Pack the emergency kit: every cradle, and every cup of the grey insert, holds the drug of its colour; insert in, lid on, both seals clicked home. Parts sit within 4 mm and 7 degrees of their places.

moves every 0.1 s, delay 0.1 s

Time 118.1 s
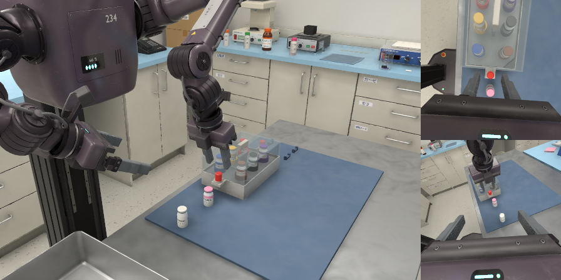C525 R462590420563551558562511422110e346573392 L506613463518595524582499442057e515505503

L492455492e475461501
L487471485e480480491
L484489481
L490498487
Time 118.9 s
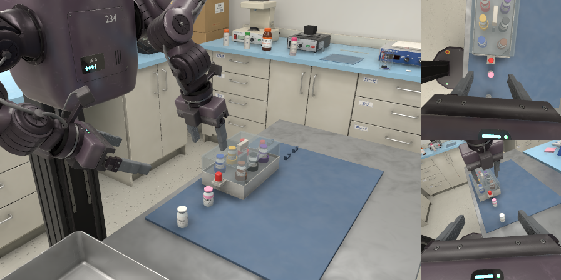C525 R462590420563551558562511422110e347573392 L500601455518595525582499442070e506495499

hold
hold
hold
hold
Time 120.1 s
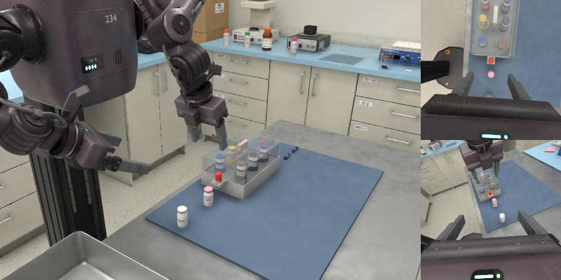C525 R462590420563551558562511422110e346573392 L500601455518595525582499442070e506495499

done
